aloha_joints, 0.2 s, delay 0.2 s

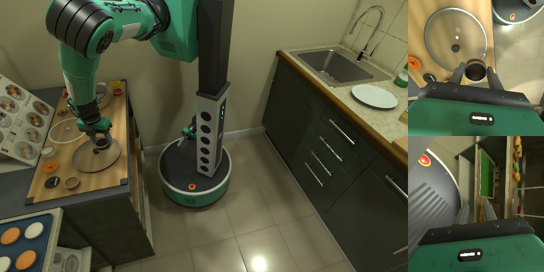R joints -4 6 -93 41 -139 -27 67, 51 96 520, 22 81 -55, 29 48 83, 34. L joints 52 121 -110 131 64 -39 -51, 132 547 950, -1 0 -100, -94 -33 1, 53. Torso joints 785. Base. Camera -506 918 1613, 30 -64 -71, -90 -44 2
[0.910, 2.107, -1.924, 2.295, 1.118, -0.680, -0.888, 0.48, -0.072, 0.099, -1.622, 0.713, -2.428, -0.474, 1.175, 0.31, 0.785, 0.000, 0.000, 0.000]

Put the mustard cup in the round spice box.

[1.001, 1.888, -1.856, 2.377, 1.013, -0.895, -0.588, 0.35, -0.071, 0.097, -1.624, 0.708, -2.429, -0.477, 1.178, 0.31, 0.785, 0.000, 0.000, 0.000]
